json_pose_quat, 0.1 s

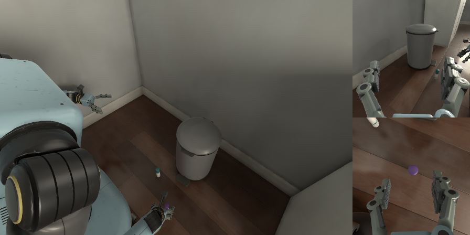R 327 -252 137, 42 19 -89, 42 -91 1, 75. L 446 345 408, 54 -84 -7, -84 -54 -4, 104. Camera 190 -443 1079, 51 45 -73, 68 -73 2
{"right": {"position": [0.327, -0.252, 0.137], "rotation": [0.046, -0.949, -0.209, -0.233], "gripper": 0.075}, "left": {"position": [0.446, 0.345, 0.408], "rotation": [0.313, 0.635, -0.364, 0.605], "gripper": 0.104}}

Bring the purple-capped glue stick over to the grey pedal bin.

{"right": {"position": [0.331, -0.251, 0.124], "rotation": [0.047, -0.949, -0.209, -0.233]}}
